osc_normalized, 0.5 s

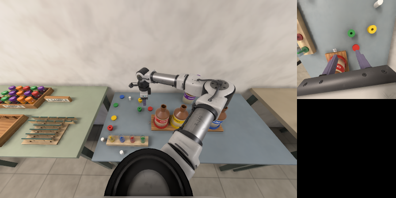R 726 30 914, -1 0 -100, 100 5 -1, 55. Base. Head 0 48. Camera 249 0 1463, 67 0 -74, 0 -100 0

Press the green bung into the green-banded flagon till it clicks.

[0.174, 0.271, -0.544, 0.000, 0.000, 0.000, -0.01, 0.000, 0.000, 0.000, 0.000, 0.000]
